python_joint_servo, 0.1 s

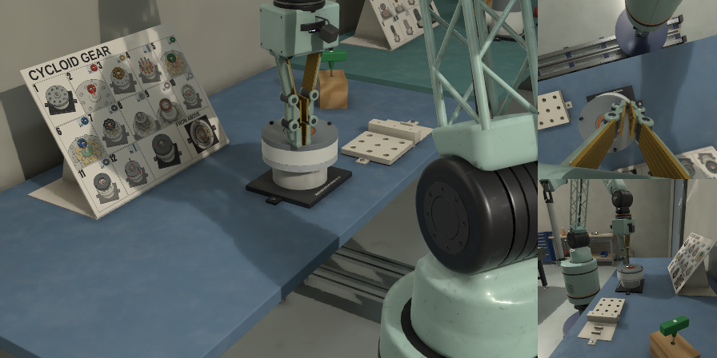R joints 102 17 129 0 33 170, -79 -520 138, 0 0 -100, 100 -3 0, 7. Torso joints 31. Base. Camera 691 471 653, -52 -74 -44, -81 58 -2
arm.servo_j([1.777, 0.304, 2.260, 0.002, 0.579, 2.967])
arm.gripper.move(0.007)
torso.move(0.031)
base.move(0.000, 0.000, 0.000)

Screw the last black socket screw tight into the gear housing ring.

arm.gripper.move(0.022)
